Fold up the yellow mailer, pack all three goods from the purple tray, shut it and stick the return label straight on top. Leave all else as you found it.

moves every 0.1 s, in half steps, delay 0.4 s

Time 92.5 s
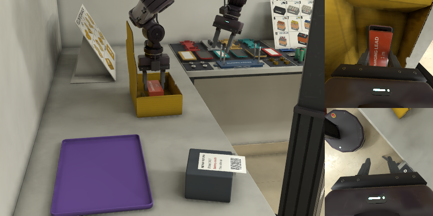C524 R559610640472595486416483552050e642504662 L492638591500600500598500518052e498537523

hold
L500498497
hold
hold
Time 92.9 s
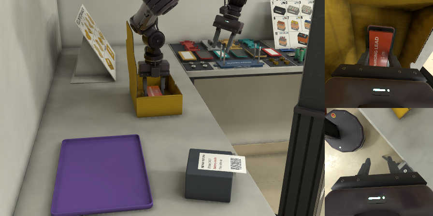C524 R559610640472595486416483552050e642504662 L492640591500600500598500517052e499537524

hold
hold
hold
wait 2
L500498497500500500516
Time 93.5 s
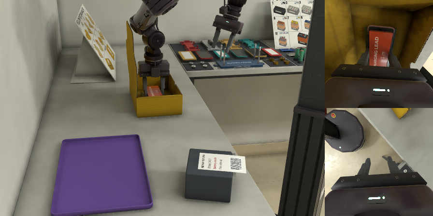C524 R559610640472595486416483552050e642504662 L492640591500600500598500518052e499537524

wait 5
L500492497
L502468496
L503440493
L509414482503496500500
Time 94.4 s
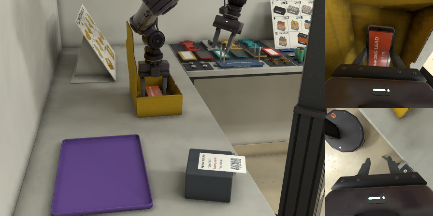C524 R559610640472595486416483552050e642504662 L492640591500600500598500518068e499537524

L515402463507490503500
L528422432513482505500
L540450407516476506500
R494494502496510505500 L548460391519472506500e500488356
